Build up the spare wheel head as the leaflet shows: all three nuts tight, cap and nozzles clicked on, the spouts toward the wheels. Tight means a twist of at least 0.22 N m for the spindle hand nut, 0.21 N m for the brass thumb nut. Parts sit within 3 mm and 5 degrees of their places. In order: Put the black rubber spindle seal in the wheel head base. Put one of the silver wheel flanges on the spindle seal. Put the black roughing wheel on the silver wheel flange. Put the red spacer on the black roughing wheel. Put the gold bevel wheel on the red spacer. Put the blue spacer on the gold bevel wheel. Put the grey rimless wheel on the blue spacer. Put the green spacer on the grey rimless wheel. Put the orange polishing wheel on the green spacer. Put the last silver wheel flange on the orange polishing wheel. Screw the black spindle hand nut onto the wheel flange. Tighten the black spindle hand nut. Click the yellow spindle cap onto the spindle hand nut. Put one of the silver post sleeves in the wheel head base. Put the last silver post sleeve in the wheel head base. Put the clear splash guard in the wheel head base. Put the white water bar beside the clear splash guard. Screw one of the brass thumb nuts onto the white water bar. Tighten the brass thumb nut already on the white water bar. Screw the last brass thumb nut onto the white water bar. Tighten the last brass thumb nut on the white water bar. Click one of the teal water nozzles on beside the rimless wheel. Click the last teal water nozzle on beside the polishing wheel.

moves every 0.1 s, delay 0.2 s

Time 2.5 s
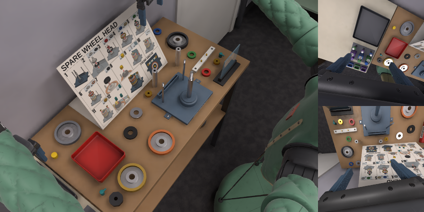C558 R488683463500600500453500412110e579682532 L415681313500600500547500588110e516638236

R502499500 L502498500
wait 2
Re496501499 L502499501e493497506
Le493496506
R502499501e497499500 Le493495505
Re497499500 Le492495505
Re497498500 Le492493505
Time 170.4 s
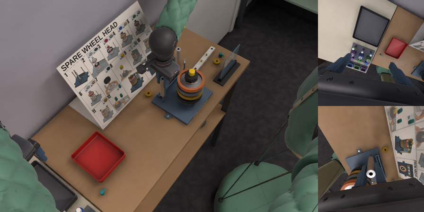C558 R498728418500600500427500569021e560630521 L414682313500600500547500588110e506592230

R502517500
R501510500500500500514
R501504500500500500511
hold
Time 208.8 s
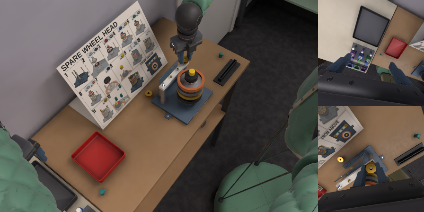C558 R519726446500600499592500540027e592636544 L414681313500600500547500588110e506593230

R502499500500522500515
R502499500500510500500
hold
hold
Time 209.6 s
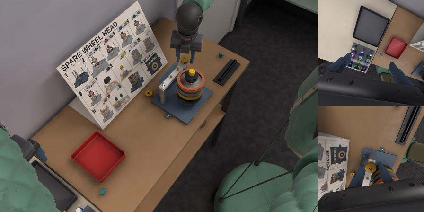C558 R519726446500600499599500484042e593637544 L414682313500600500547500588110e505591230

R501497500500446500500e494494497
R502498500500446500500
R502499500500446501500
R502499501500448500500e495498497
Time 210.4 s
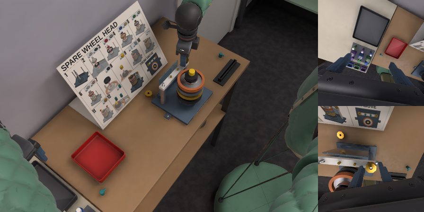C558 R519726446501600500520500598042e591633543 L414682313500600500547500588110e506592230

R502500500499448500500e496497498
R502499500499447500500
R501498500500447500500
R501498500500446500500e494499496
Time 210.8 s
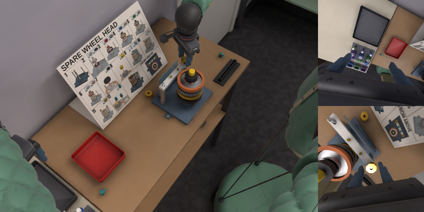C558 R519726446501600500443500582042e590630542 L414682313500600500547500588110e505591230

R501499501500447500500
R502499501500446501500e497498498
R502498501500446500500
R502499500500447500500e495498497
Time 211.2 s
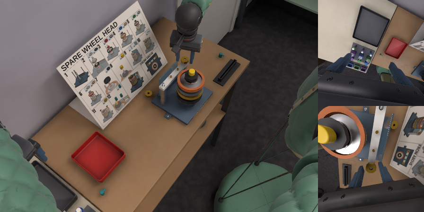C558 R519726446501600501401500515042e590629542 L414682313500600500547500588110e506592230

R501499500499447500500
R501498500500447500500e496498498
R501499501500446500500
R501499500500446500500e494498496
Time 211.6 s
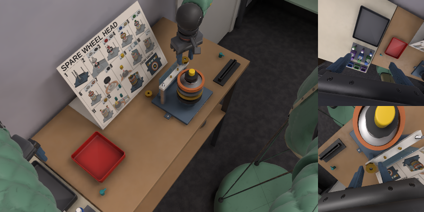C558 R519726446500600500420500439042e590627542 L414682313500600500547500588110e506592230

R502499500500447500500
R502498500500446500500e495498497
R502499501500446500500
R501499501500449500500e494499496
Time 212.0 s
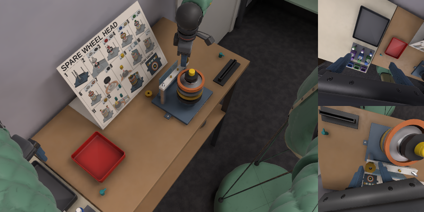C558 R519725446499600500489500401042e590625541 L414682313500600500547500588110e506592230

R501499500500465500500
R501498500500487500500
hold
R502499501500500500500
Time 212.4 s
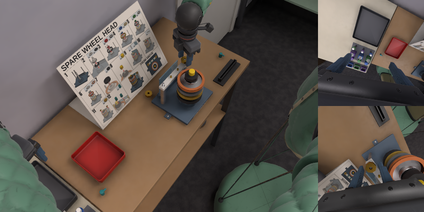C558 R519726446500600500556500417042e589624541 L414682313500600500547500588110e506592230

hold
R501499500500500501460
R501499500500500501460
R502499500500500500460
hold
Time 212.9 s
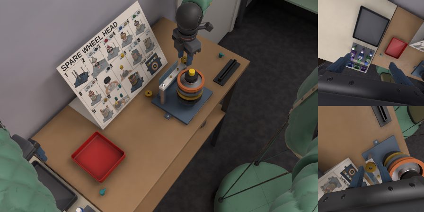C558 R519726446499600500558500418030e589624541 L414682313500600500547500588110e506592230

R502499500500502500500
R502499500500518500500
R502499500500539500500e496505499
R502499500500551500500
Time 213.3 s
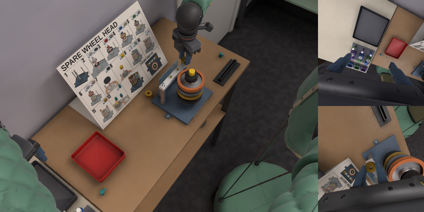C558 R519726446499600500554500416027e589624541 L414682313500600500547500588110e506592230

R502499500500554500500e496505499
R502499500500555500500
R502499499499555500500e496505498
R502499499500555500500
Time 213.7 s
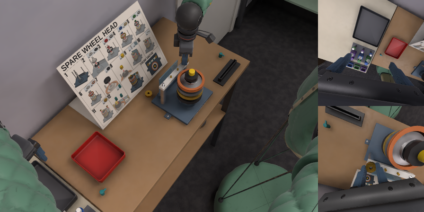C558 R519726446499600501483500401027e590625541 L414682313500600500547500588110e506592230

R502499499500555500500
R502499499499555500500e497508499
R502499499499554500500
R502499499500554500500
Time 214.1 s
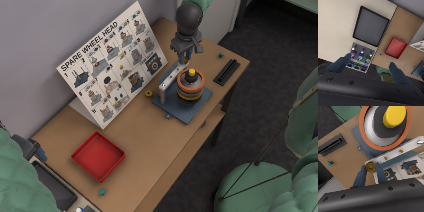C558 R519726446500600501416500445027e590627541 L414682313500600500547500588110e506592229

R502499499500555500500e496507499
R501499499500555501500
R501499499500554501500e496506498
R501499499500555501500
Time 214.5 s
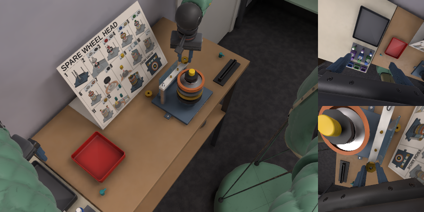C558 R519726447501600501403500523027e590629542 L414681313500600500547500588110e506592229

R501499499500554501500e496507498
R501499499500554501500
R501499499500555501500e496507498
R501499499500554500500
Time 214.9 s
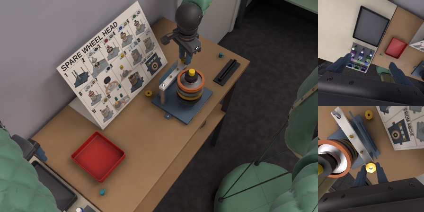C558 R519726446501600500450500587027e591631542 L414681313500600500547500588110e506592229

R500499499500554500500e497508499
R500499499500554501500
R500499500500555501500e497505499
R501499500500555500500
